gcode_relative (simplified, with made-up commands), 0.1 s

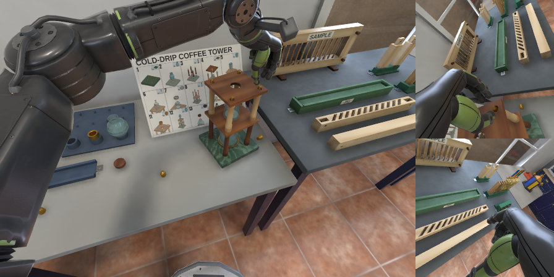R 521 -523 1091, -1 0 -100, 76 -64 0, 72, tips 15 -12 123, 15 105 124, 6 43 75, -10 40 67, -21 39 63. L 566 -136 1025, 5 -5 -100, -68 73 -8, 22, tips 15 -29 124, 24 -66 126, 7 -65 125, -10 -40 66, -21 -39 60. Base. Camera 101 -1 1303, 66 2 -75, 2 -100 0

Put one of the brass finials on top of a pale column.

T1 G91 G1 X0.0 Y0.9 Z-0.7 A0.0 B0.0 C0.0 S68.0
T1 M100 (thumb) 0.1 3.8 0.9
T1 M100 (index) 0.1 -7.1 0.7
T1 M100 (little) -0.4 0.0 -1.8
T2 G91 G1 X0.1 Y-0.1 Z1.5 A0.0 B0.0 C0.0 S21.6
